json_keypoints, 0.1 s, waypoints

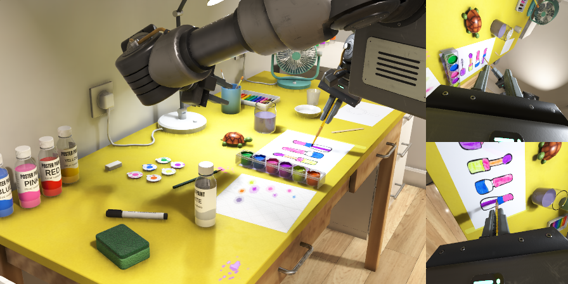R 513 -208 95, 32 14 -94, 86 38 35, 6. L 625 54 178, 5 -88 -47, 26 -44 86, 33. Camera -398 806 591, 75 -53 -40, -57 -82 1
{"right": {"points": [474.7, -224.7, 207.5, 502.2, -212.9, 90.5, 524.1, -203.1, 99.5]}, "left": {"points": [619.1, 160.0, 234.2, 632.1, 42.4, 201.1, 618.1, 65.6, 155.7]}}

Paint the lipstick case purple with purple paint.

{"right": {"points": [465.5, -225.9, 206.4, 494.6, -213.1, 90.3, 512.1, -205.3, 97.3]}, "left": {"points": [619.5, 159.3, 234.1, 632.4, 41.8, 200.7, 618.7, 65.1, 155.3]}}
